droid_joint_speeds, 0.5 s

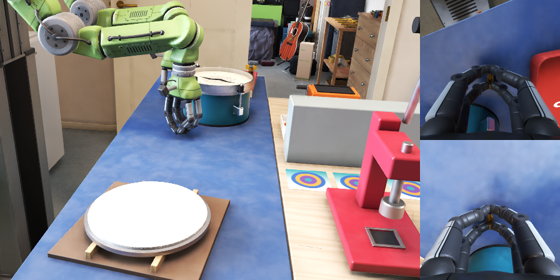R joints -2 -5 34 70 137 124 -10, 486 -180 22, -1 0 -100, -86 50 1, 0, tips 18 -5 145, 18 4 145, -18 6 145, -18 -7 146. L joints -12 -22 45 77 137 124 40, 413 127 22, -1 0 -100, 33 94 0, 0, tips 19 5 145, 18 -4 145, -18 -6 146, -18 7 146. Torso joints 832. Base. Camera 630 -1253 459, -6 92 -40, 100 8 4

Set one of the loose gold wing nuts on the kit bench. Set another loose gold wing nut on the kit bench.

[0.01, 0.01, -0.01, -0.01, 0.01, -0.02, 0.01, 0.82, 0.000, -0.087, 0.044, 0.000, 0.112, 0.071, 0.000, 0.114, 0.069, 0.000, -0.118, 0.071, 0.00, 0.00, -0.02, 0.00, 0.02, -0.04, 0.03, 0.82, 0.000, 0.086, 0.045, 0.000, -0.112, 0.071, 0.000, -0.120, 0.074, 0.000, 0.122, 0.074, 0.000, 0.000, 0.000, 0.000]
